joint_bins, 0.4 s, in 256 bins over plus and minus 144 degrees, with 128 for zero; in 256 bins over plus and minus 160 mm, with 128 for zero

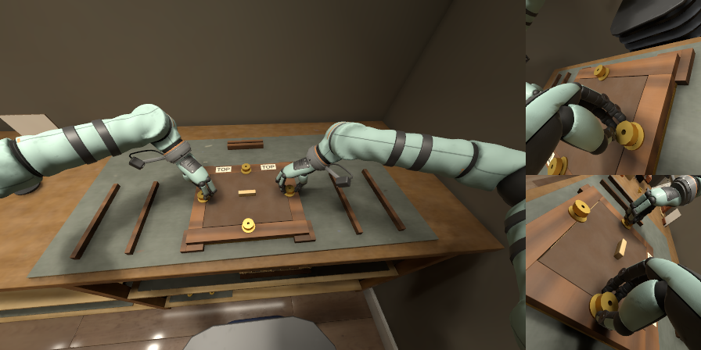R joints 80 69 -69 111 117 -57 -10, 483 -126 53, 1 0 -100, 20 98 0, 19, tips 12 24 104, 21 55 106, 4 56 105. L joints 88 58 -74 91 153 -88 -54, 483 120 61, 0 0 -100, 55 83 0, 0, tips 4 -43 97, 21 -53 105, 5 -52 105. Torso joints 186. Base. Camera 184 -11 461, 66 -7 -75, -9 -100 2

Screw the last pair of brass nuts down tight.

128 128 128 128 128 128 128 13 128 124 131 128 131 129 129 131 130 129 133 128 135 121 141 139 128 130 135 129 128 122 128 128 123 129 128 128 128 128
